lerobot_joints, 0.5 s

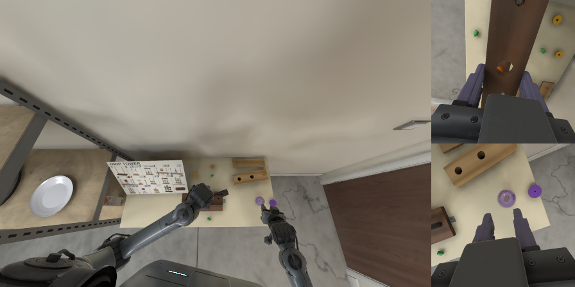R joints -42 22 -11 124 2 -56 23, 267 -250 223, 42 0 -91, 0 -100 0, 33. L joints -10 17 -48 123 18 -104 134, 247 66 286, 0 0 -100, 98 19 0, 55. Torso joints 688. Base. Head 11 66. Camera 218 11 1038, 40 8 -91, 19 -98 0
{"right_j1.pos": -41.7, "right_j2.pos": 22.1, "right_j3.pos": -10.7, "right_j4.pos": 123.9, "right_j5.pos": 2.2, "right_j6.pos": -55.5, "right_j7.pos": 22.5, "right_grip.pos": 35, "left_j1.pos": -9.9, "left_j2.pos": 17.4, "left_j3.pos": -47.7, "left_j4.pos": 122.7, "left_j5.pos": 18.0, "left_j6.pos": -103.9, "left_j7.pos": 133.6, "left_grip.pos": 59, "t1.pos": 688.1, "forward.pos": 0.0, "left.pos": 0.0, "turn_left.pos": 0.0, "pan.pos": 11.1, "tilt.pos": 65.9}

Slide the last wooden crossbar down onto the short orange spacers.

{"right_j1.pos": -41.7, "right_j2.pos": 22.1, "right_j3.pos": -10.7, "right_j4.pos": 123.9, "right_j5.pos": 2.2, "right_j6.pos": -55.5, "right_j7.pos": 22.5, "right_grip.pos": 35, "left_j1.pos": -10.5, "left_j2.pos": 17.2, "left_j3.pos": -47.5, "left_j4.pos": 121.0, "left_j5.pos": 18.2, "left_j6.pos": -101.9, "left_j7.pos": 133.1, "left_grip.pos": 48, "t1.pos": 688.1, "forward.pos": 0.0, "left.pos": -0.2, "turn_left.pos": 0.0, "pan.pos": 11.0, "tilt.pos": 65.9}
